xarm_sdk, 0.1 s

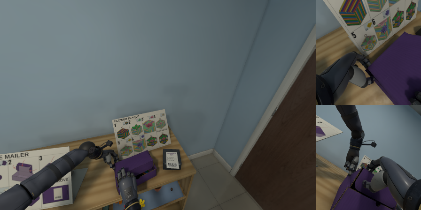R 484 61 127, 85 14 -50, 50 8 86, 30, tips 15 26 124, 23 71 125, 6 71 125, -10 41 60, -21 40 54. L 596 114 81, -39 -29 -87, -92 21 34, 35, tips 15 -23 124, 23 -75 126, 6 -71 125, -10 -40 65, -21 -40 58. Base. Camera 135 -26 726, 84 -26 -48, -29 -96 0
right.set_servo_cartesian([484.4, 61.2, 127.2, 120.3, 0.0, 99.4])
right.set_gripper_position(266)
right.move_thumb(14.8, 26.1, 123.8)
right.move_index(23.1, 71.3, 125.1)
right.move_middle(6.3, 70.8, 124.8)
right.move_ring(-9.6, 41.2, 59.7)
right.move_little(-21.3, 40.4, 54.2)
left.set_servo_cartesian([596.3, 113.9, 81.1, 158.4, -20.5, -94.8])
left.set_gripper_position(308)
left.move_thumb(14.7, -23.5, 124.0)
left.move_index(23.2, -75.1, 125.8)
left.move_middle(6.4, -71.3, 124.8)
left.move_ring(-10.1, -40.5, 64.7)
left.move_little(-21.0, -39.6, 58.0)
base.move(0.0, 0.0, 0.0)

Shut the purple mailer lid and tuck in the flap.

right.set_servo_cartesian([480.9, 60.2, 116.5, 121.3, 0.2, 99.4])
right.set_gripper_position(290)
right.move_thumb(14.9, 24.1, 123.9)
right.move_index(23.1, 70.9, 125.2)
right.move_middle(6.3, 71.6, 124.8)
right.move_ring(-9.6, 40.9, 61.8)
right.move_little(-21.2, 39.6, 55.6)
left.set_servo_cartesian([592.9, 112.3, 73.6, 158.4, -20.4, -94.9])
left.set_gripper_position(315)
left.move_thumb(14.7, -21.5, 124.0)
left.move_index(23.1, -73.4, 125.6)
left.move_middle(6.4, -72.2, 124.8)
left.move_ring(-10.2, -40.5, 64.9)
left.move_little(-21.0, -39.6, 59.0)
base.move(0.1, 0.0, 0.0)
